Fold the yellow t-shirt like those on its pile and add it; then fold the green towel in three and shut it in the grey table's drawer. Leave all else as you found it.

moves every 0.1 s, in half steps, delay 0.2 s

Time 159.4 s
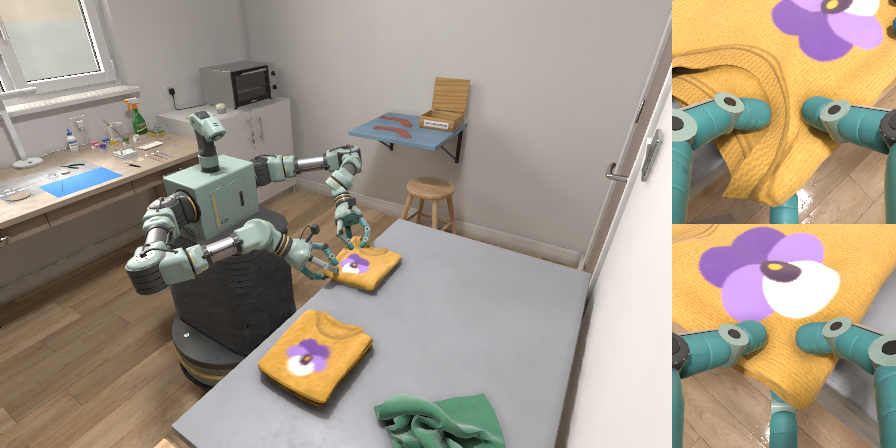C530 R493671481583556508480542411012t500483642i511506640m488506641e381645446 L511672510521556420424458450012t500517642i511494640m489494640e509642626

Rt500514493i483494490 Lt500486494i482507490m519508489
Rm520491489 Lm520509488
Rt500515492i481493489m521490488 Lt500484492i480508488m521510487
Rt500516492i481493488m521490487 Lt500483491i480508487m522510486
Ri480493487 Li479508486
Rt500517490i480492486m522490485 Lt500482490m523511485
Rt500518490i479492486m523489485 Lm523511484
Li478509485
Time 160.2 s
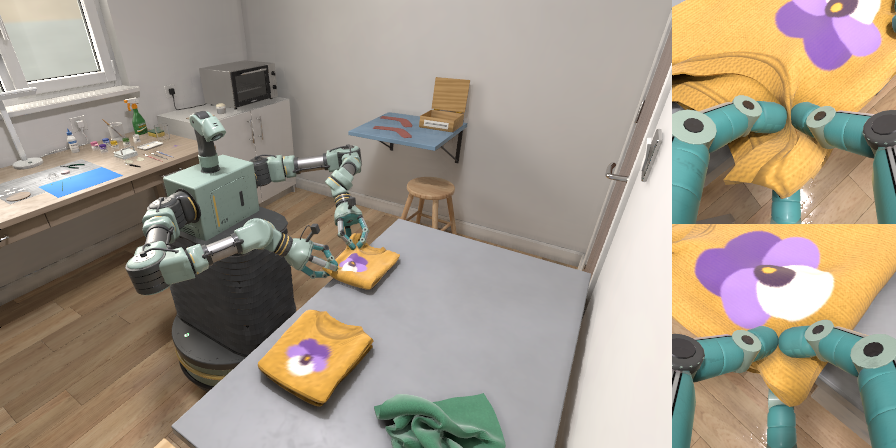C530 R494671481583556508480542411006t500487644i508501641m489504642e382645446 L511672510521556420424458450005t500513644i509499641m491496642e509642626

hold
Lt500482489
Rt500518489i478491485m524488484
hold
Rt500519489
Ri478491484
Rm524488483
Ri477491484
hold
hold
Rt500520488
Rm525488483
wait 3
R505480498 L505480498e498482495
R512464492 L511464494
R515450489 L515448489
R516448487 L515446489
R515446489 L515444489
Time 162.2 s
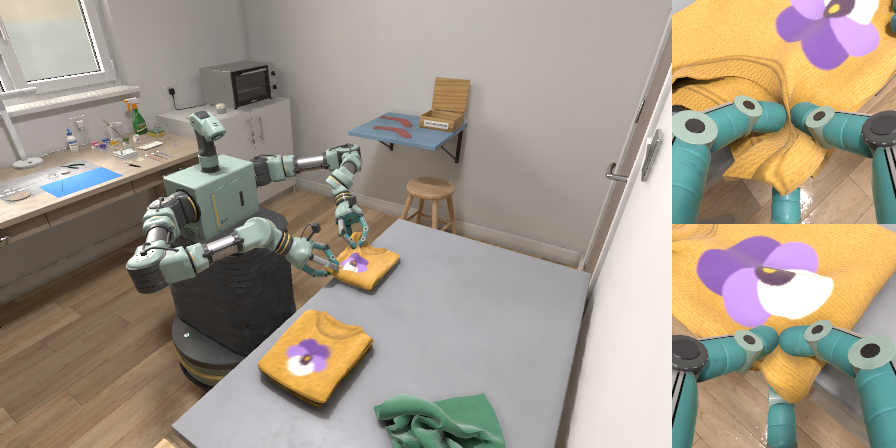C530 R494670481583556508480542411005t500487644i508501642m489504643e382643446 L512671509521556420424458450005t500513644i509499642m490497642e509640626

R515446489 L515444491
R513446490 L512444492
R513446490 L512444492
R513444490m525488482 L512444492
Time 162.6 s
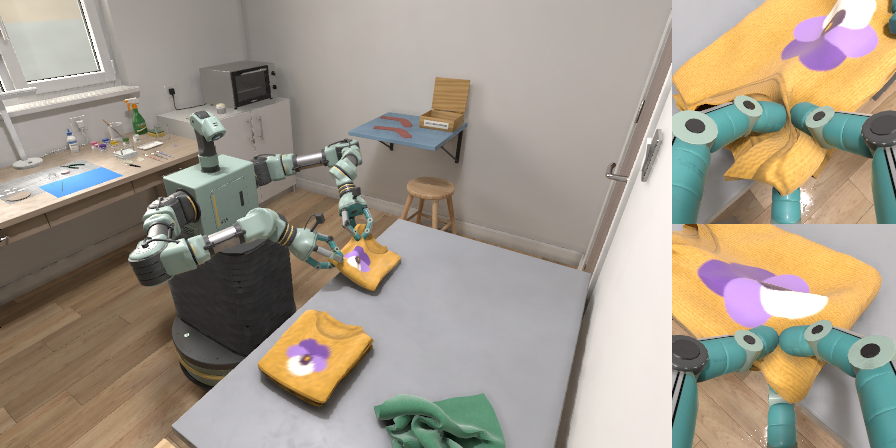C530 R498660478582556508480542411005t500487644i508501642m489504643e384639448 L515661507521556420424458450005t500512644i509499642m490497642e508634624

R513444490 L512442492
R512442492e514466513 L511442494
R510442491 L511442494
R509442493 L511442494
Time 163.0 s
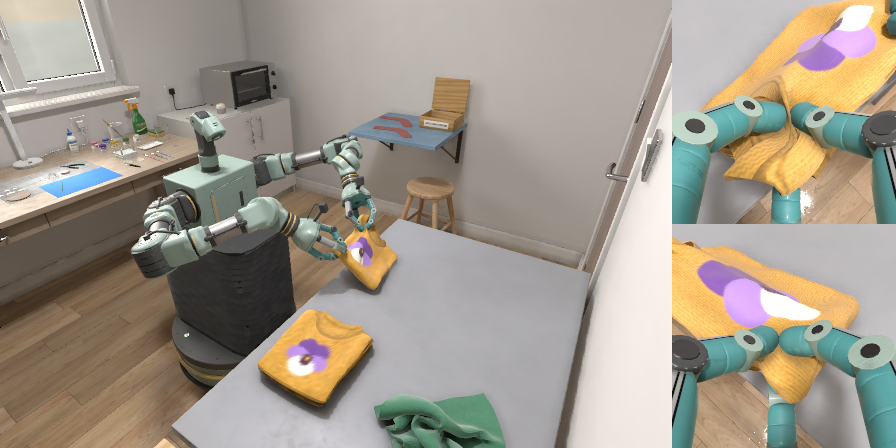C530 R500652476582556508480542411005t500487644i508501642m489504643e387634449 L517652505521556420424458450005t500512644i509499642m490497642e507630622

R510442491 L511442494
R510442491 L511442494
R509442493 L509442493
R509440495 L509440493
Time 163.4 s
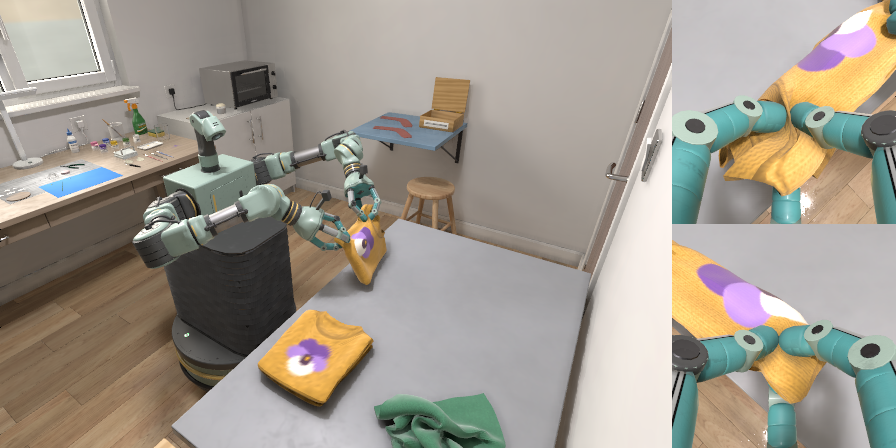C530 R502642475582556508480542411005t500487644i508501642m489504643e388628452 L520642504521556420424458450005t500512644i509499642m490497642e505625620

R509438495 L509438495
R507438494 L509438495
R507442494 L508442497
R503458497 L505460498
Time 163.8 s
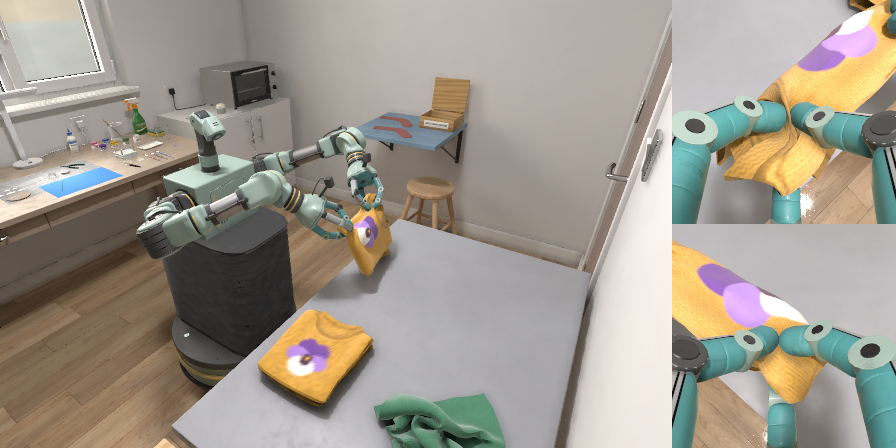C530 R504633473582556508480542411005t500487644i508501642m489504643e391623454 L522633502521556420424458450005t500512644i509499642m490497642e503620617

L502478501
hold
hold
hold
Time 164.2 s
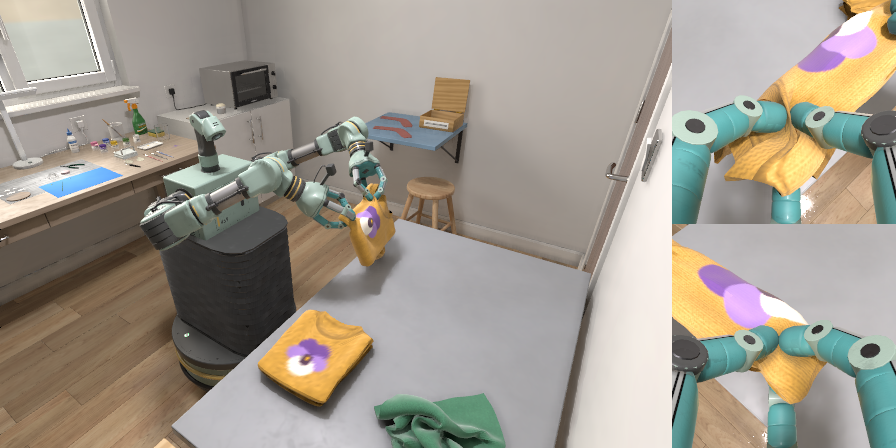C530 R506625473582556508480542411005t500487644i508501642m489504643e393619457 L523626502521556420424458450005t500512644i509499642m490497642e502617614

hold
hold
hold
hold
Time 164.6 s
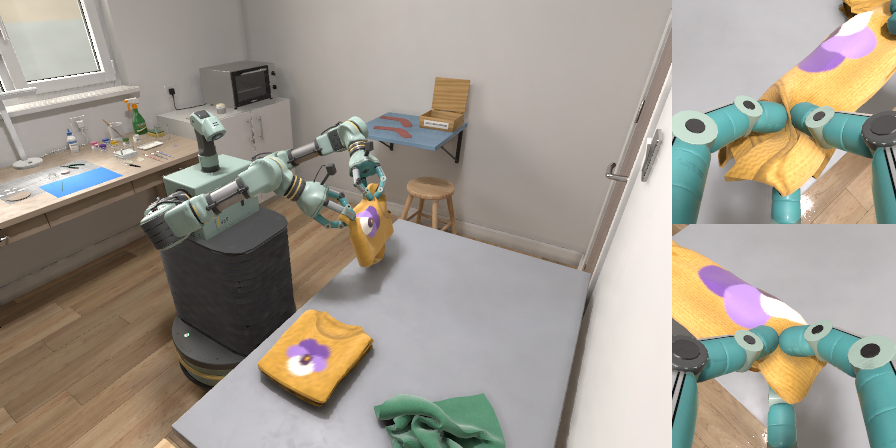C530 R506625473582556508480542411005t500487644i508501642m489504643e393619457 L523625502521556420424458450005t500512644i509499642m490497642e502617614

hold
hold
hold
hold
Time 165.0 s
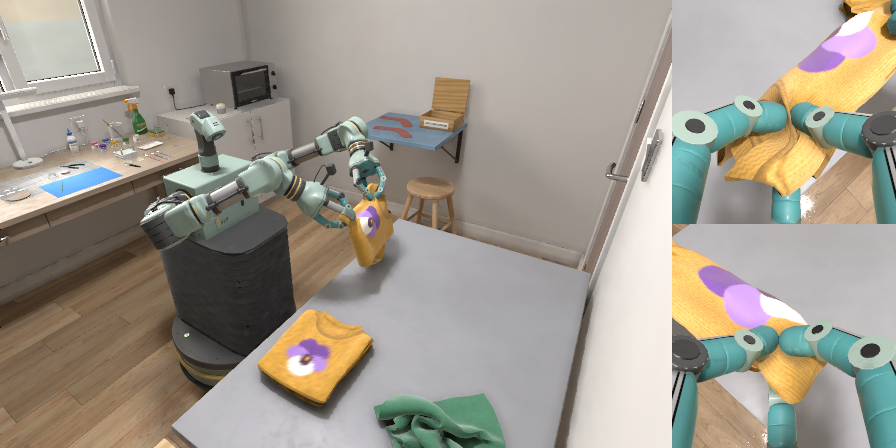C530 R506625473582556508480542411005t500487644i508501642m489504643e393619457 L523625502521556420424458450005t500512644i509499642m490497642e502617614

hold
hold
hold
B501499500
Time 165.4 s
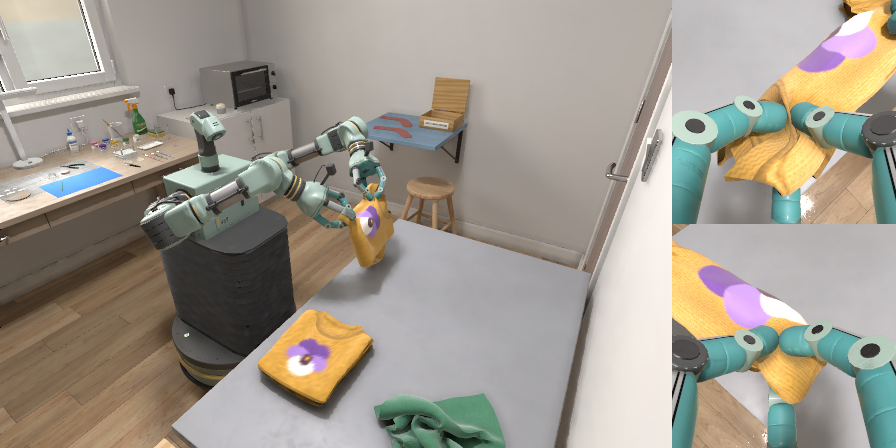C530 R506625473582556508480542411005t500487644i508501642m489504643e393619457 L523625502521556420424458450005t500512644i509499642m490497642e502617614

B503493500
B506484500
B510473501
B514463501
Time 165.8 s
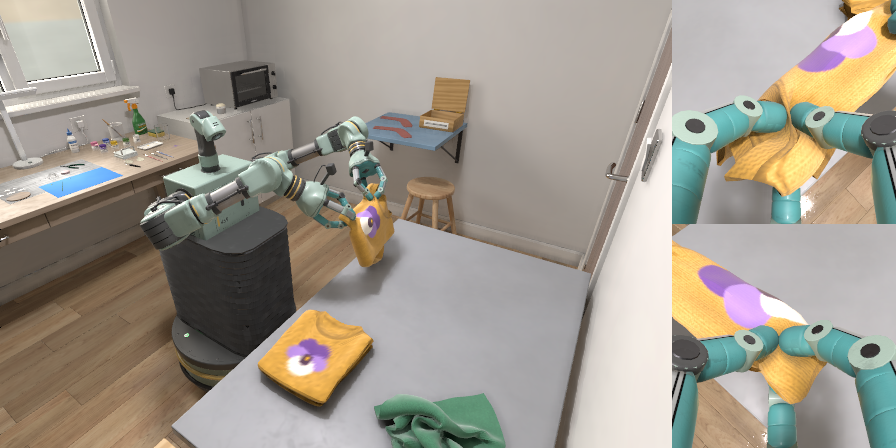C530 R506625472582556508480541411005t500487644i508501642m489504643e393619456 L523625501521556420424458451005t500512644i509499642m490497642e502617613

B518454501
B521447501
B524442501
B525437501
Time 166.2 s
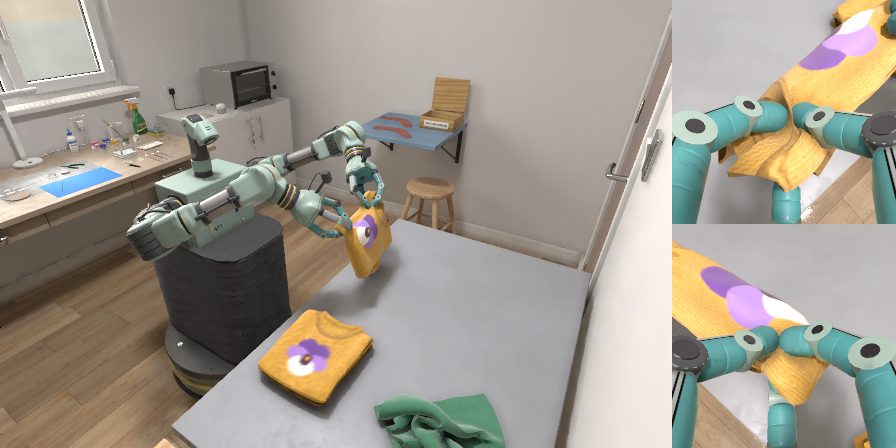C530 R502625458582556508480541411005t500487644i508501642m489504643e390619441 L520625487521556420424458450005t500512644i509499642m490497642e498617599

L497496501 B526434501
B527432501
B527432501
B527433501
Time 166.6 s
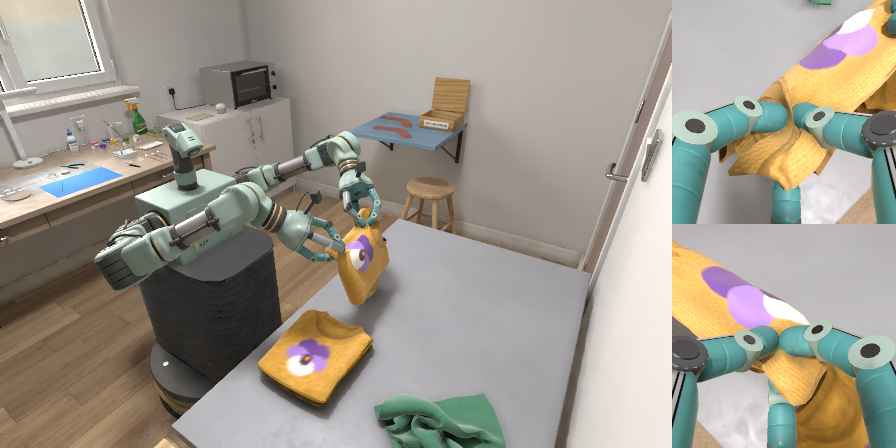C530 R497625432582556508480542411005t500487644i508501642m489504643e384619416 L514626461522556420424458450005t500512644i509499642m490497642e492617574

B525437501
B523442501
R498496504 B520448501
B518456501
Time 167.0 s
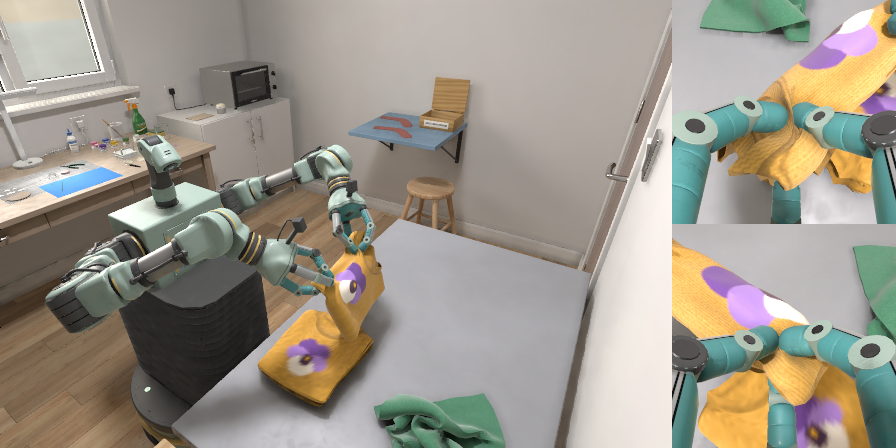C530 R492625407582556508481542411005t500487644i508501642m489504643e379619387 L509625436522556420424458450005t500512644i509499642m490497642e486617546

B514465500
B510474500
B506484500
hold
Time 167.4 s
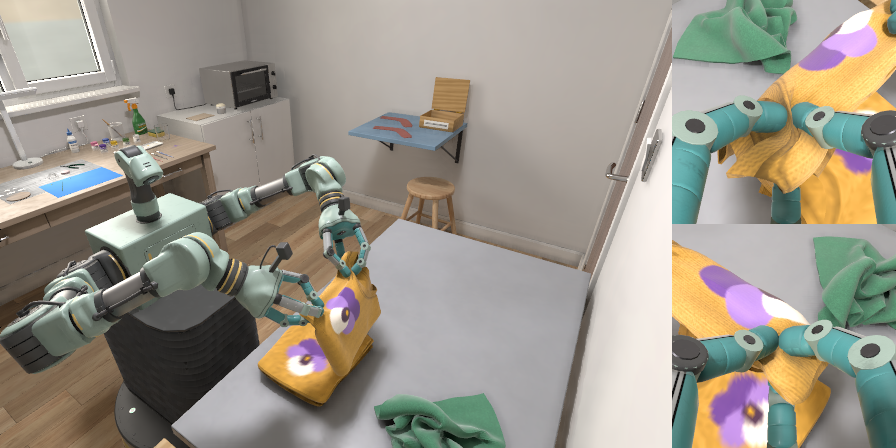C530 R487625384582556509481542411005t500487644i508501642m489504643e375619368 L504625414522556420424459449005t500512644i509499642m490497642e482617527

hold
hold
hold
hold
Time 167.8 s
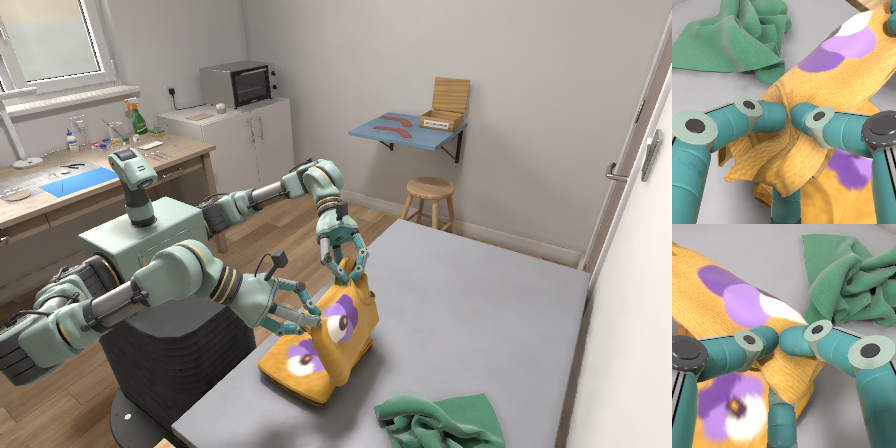C530 R486625380582556509481542411005t500487644i508501642m489504643e374619364 L503625409522556420424459450005t500512644i509499642m490497642e481617523

hold
hold
hold
hold
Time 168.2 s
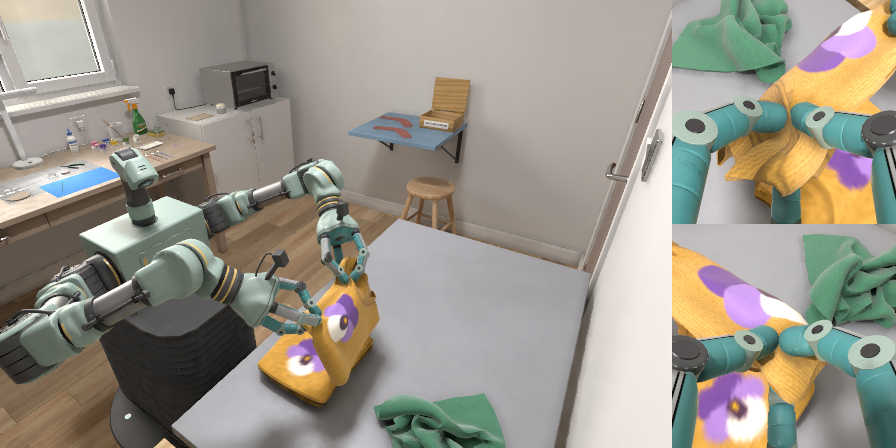C530 R486625381582556509481542411005t500487644i508501642m489504643e374619364 L503625410522556420424458450005t500512644i509499642m490497642e481617522

hold
L497498501
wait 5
R515502489 L518500488
R533508477 L538506477
R547512470 L553510468
R547512470 L553510468
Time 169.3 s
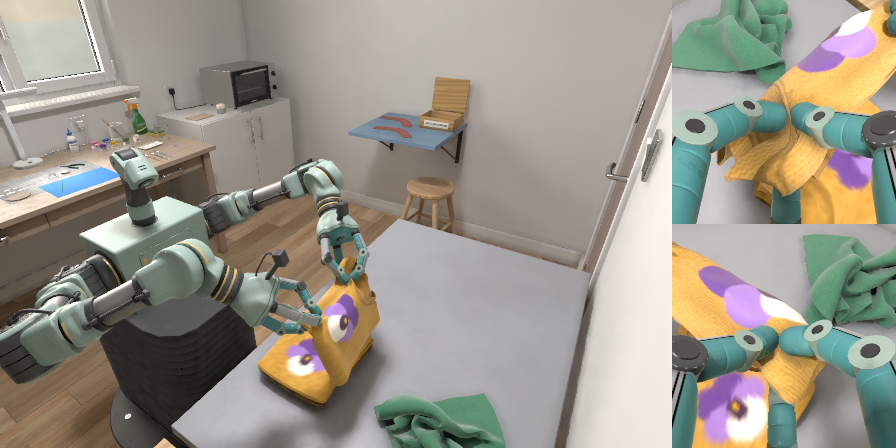C530 R486625381582556509481542411005t500487644i508501642m489504643e374619364 L503626410522556420424458450005t500512644i509499642m490497642e481617522

R539506475 L545506471
R531506478 L536504476
R525504482 L529502482
R521504485 L526504485
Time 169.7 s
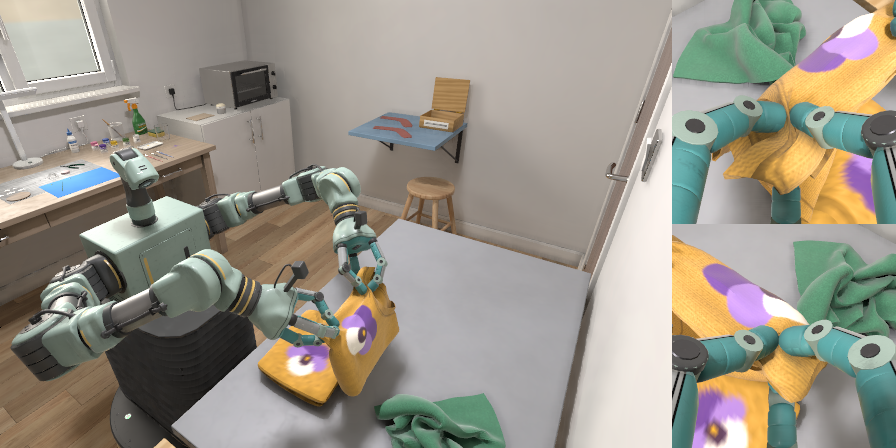C530 R495627375582556509481542411005t500487644i508501642m489504643e381621367 L513628404522556420424458450005t500512644i509499642m490497642e481619514

R515502491 L517502490
R509500493 L511500494
hold
hold
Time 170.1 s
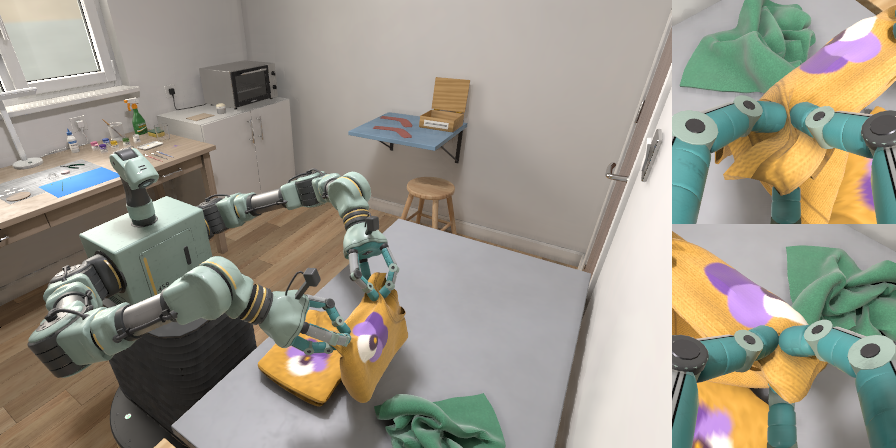C530 R499629372582556509481542411005t500487644i508501642m489504643e385622369 L518629400522556420424458450005t500512644i509499642m490497642e480620509

R494500504 L494500504
R491504507 L491502507
R485510511 L484508513
R479514515 L478512517
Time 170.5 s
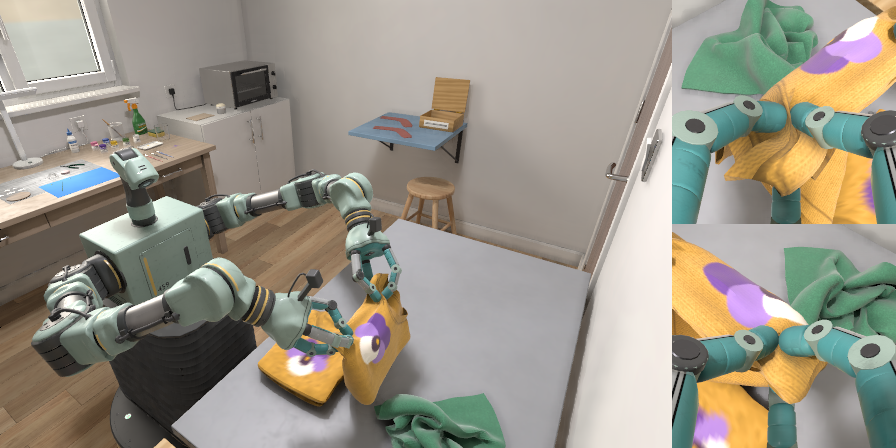C530 R500629372582556509481542411005t500487644i508501642m489504643e386622369 L518629400522556420424458450005t500512644i509499642m490497642e480621508

R471518518 L471518523
R467520523 L468522525
R464524524 L465524527
R465524527 L462526528
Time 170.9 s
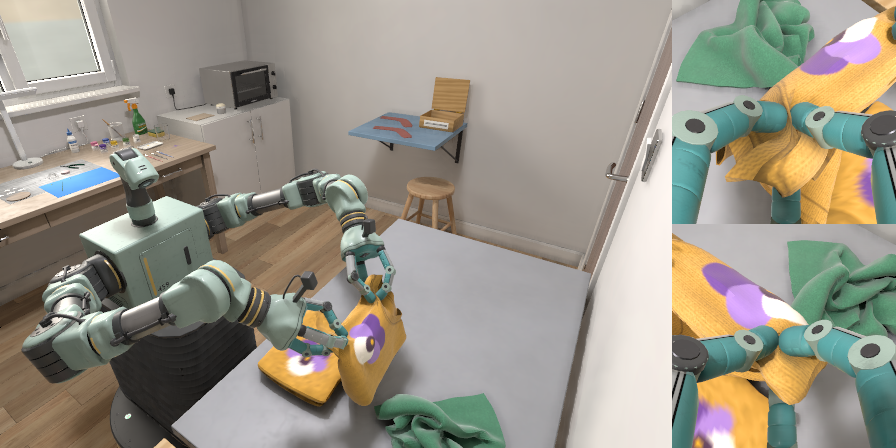C530 R497631374582556508481542411005t500488644i508501642m489504643e383624367 L515631402522556420424458450005t500512644i509499642m490497642e481621512

R464526524 L463526526
R466524525 L465526527
R467524523 L466524525
R469524522 L468524524
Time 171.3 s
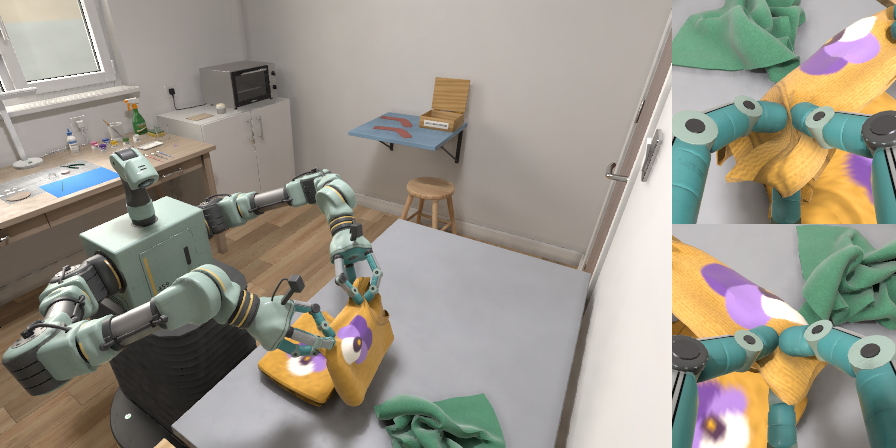C530 R492636378583556508481542411005t500487644i508501642m489504643e377626363 L509636406522556420424458450005t500512644i509499642m490497642e483623520

R469526522 L469524522
R470526520 L469526522
R469526522 L468526524
R469526522 L468526524
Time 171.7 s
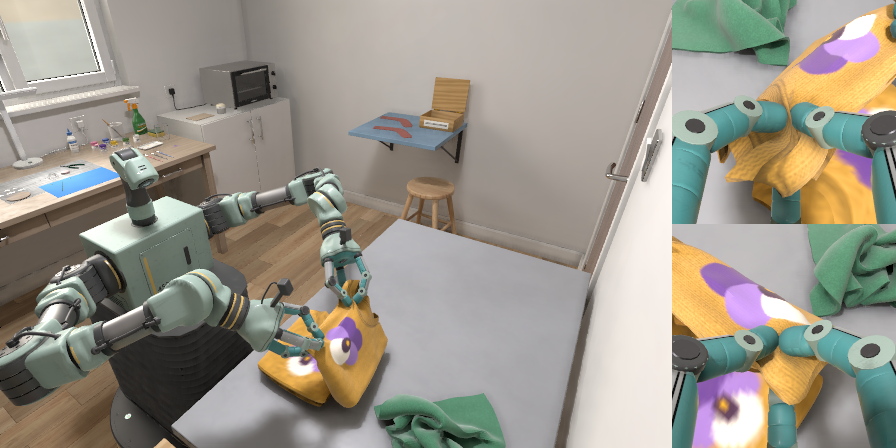C530 R486641381583556508481542411005t500487644i508501642m489504643e372628360 L504641410522556420424458450005t500512644i509499642m490497642e484625525

R469526522 L468526524
R469524522 L471526523
R470524520 L472524521
R472524521 L472524521
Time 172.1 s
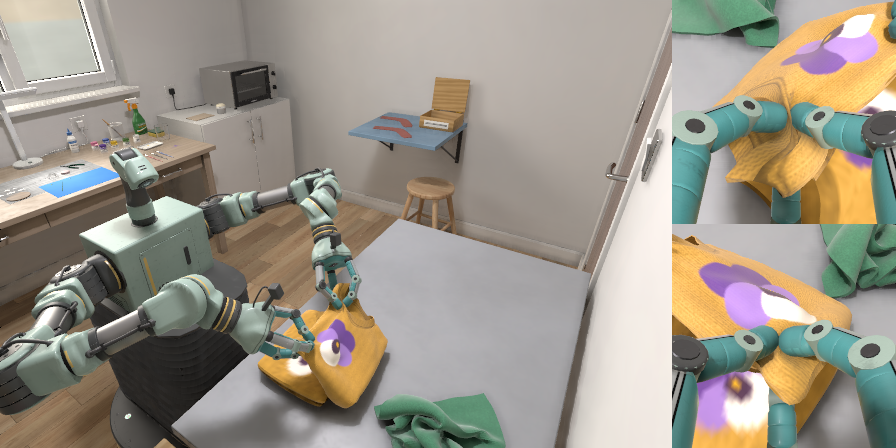C530 R481646385582556508481542411005t500488644i508501642m489504643e368630358 L499646414522556420424458450005t500512644i509499642m490497642e485627530

R473522519 L472522521
R473522519 L473522519
R473520517 L474520520
R473520517 L474520520
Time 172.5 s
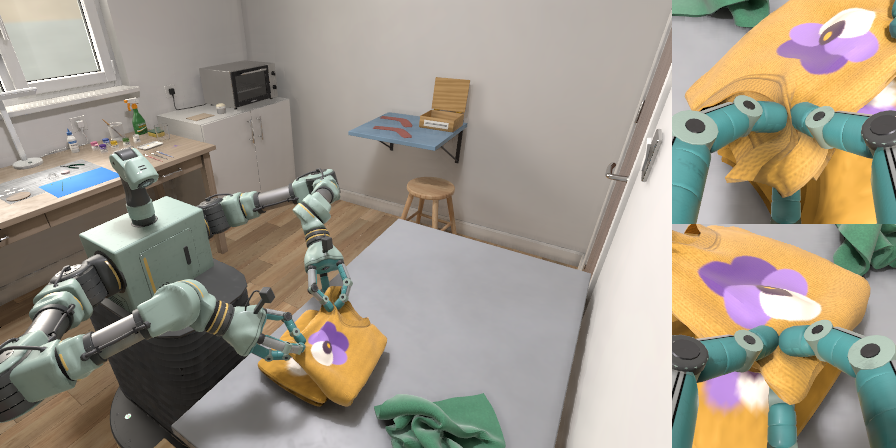C530 R477650388583556508481542411005t500487644i508501642m489504643e365632356 L494650417522556420424458450005t500512644i509499642m490497642e486629533

R475520518 L475520518
R475520518 L475518518
R476518516 L477518519
R476518516 L477518519
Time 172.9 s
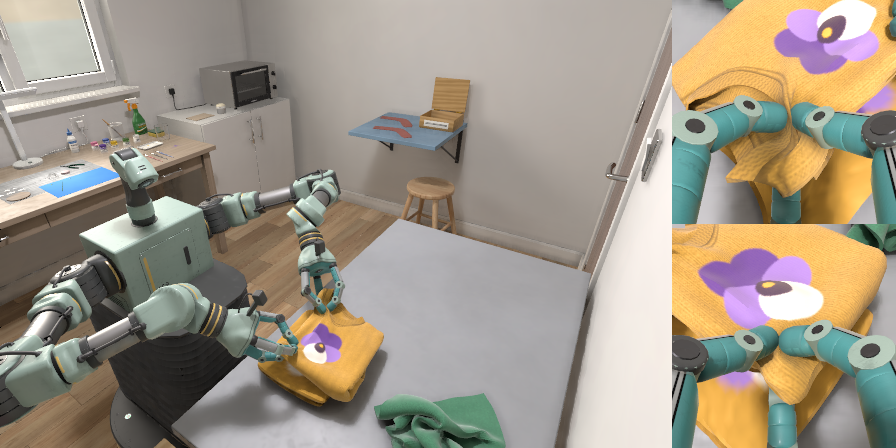C530 R473654391583556509481542411005t500487644i508501642m489504643e362634355 L490654420522556420424458450005t500512644i509499642m490497642e486631536

R476518516 L475518518
R478518517 L476518516
R479516515 L479516515
R479514513 L480514516
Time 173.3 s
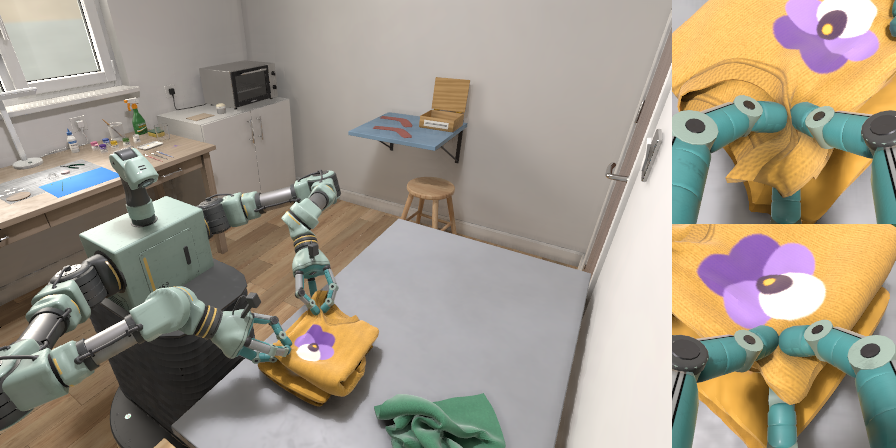C530 R469658394582556509481542411005t500487644i508501642m489504643e360636354 L486658422522556420424458450005t500512644i509499642m490497642e486632538

R485512509 L486510512
hold
R497506503i476491483
hold
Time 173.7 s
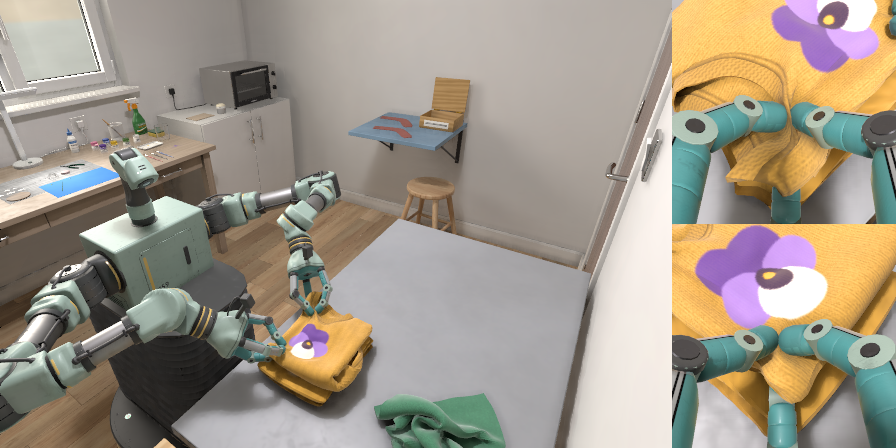C530 R466660396583555508481542411005t500487644i509500642m490504643e359637353 L483660425522556420424458450005t500513644i509499642m491497642e486634540

hold
R495500502 L497498503
R491500505 L496498505
R489498506 L495496507
R489496506t500518490i479492486m522489485 L495496507t500483490i479508486m522511485
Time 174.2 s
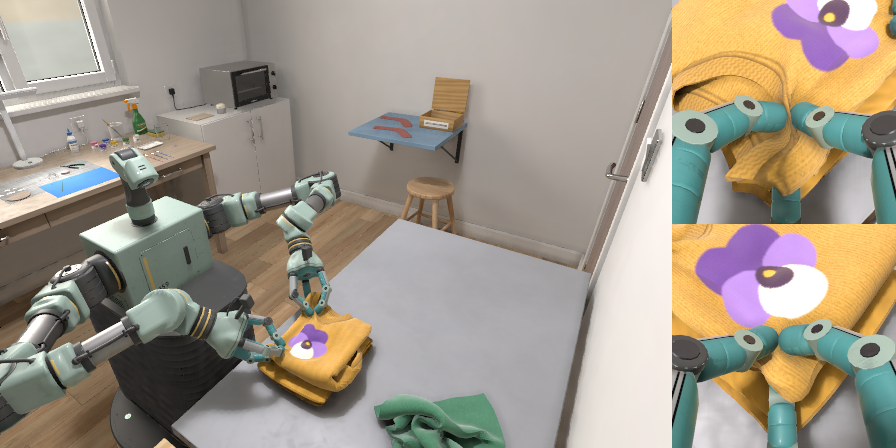C530 R465660396583556509481542411005t500487644i509500642m490504643e358637353 L483661425522556420424458450005t500513644i509499642m491497642e486634540

R491494505t500515492i483495490m518491489 L496494505t500485492i482507489m520509488
R493492501t500513493i484496491m516492490 L496492505t500486493i483506490m518508489
R493490501t500508495i490499495m511496494 L496490505t500491495i489502494m512505493
R494486500t500499500i501505501m501501500 L498488506t500501500i500496501m501498500
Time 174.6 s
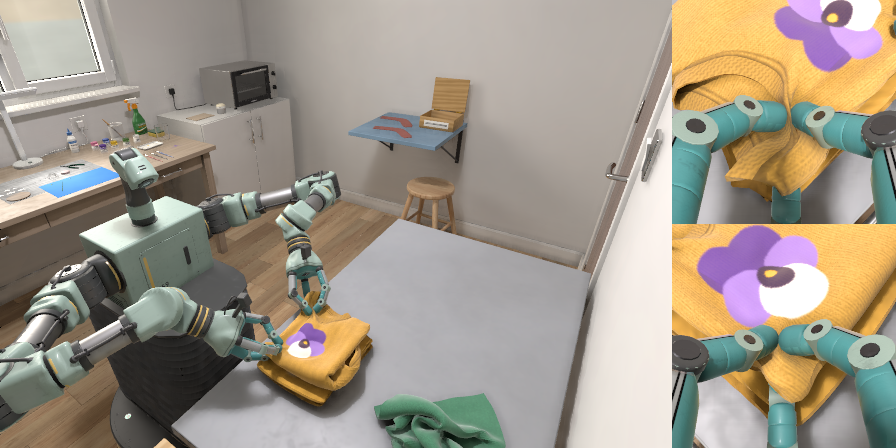C530 R464660397582556509481542411006t500487645i509500642m489504643e358637353 L482660426522556420424458450005t500513644i509499642m490497643e486634540

R496486500t500485502i515513504m487509503 L498486506t500515502i514487504m486490503
R494488500t500492502i510510504m493506503 L498488506t500509502i510490504m491493503e497488503
R490490502t500486501i516512503m486509502 L494490508t500515502i517488503m483489503e498490506
R483494504t500492500i509506501m487509501 L492494514t500508501i509494501m485490502
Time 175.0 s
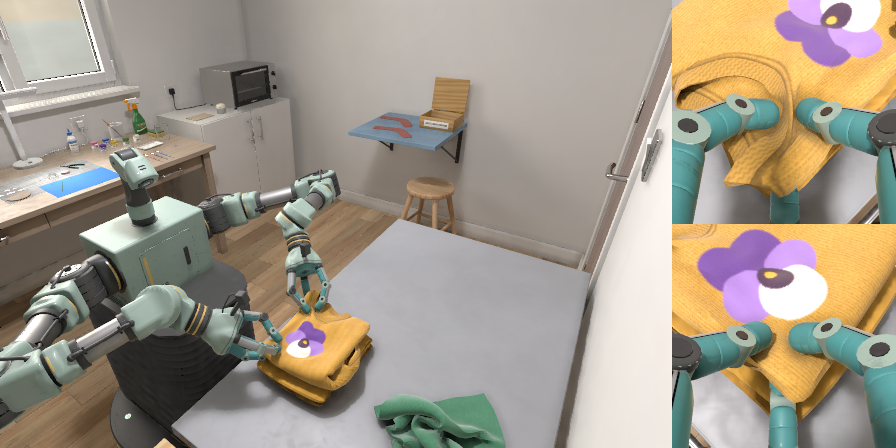C530 R463658397583556509481542411022t500479646i516508645m484508645e357636353 L482659426522556420424458450021t500521646i515492645m485492644e486633541

R474494506t500494500i506503500m487509501 L488496523t500505500i506497500m485491502
R465498507m489507501 L482498532i501500500m488493502
R456498507 L477498538m491495501
R451498508 L476498542
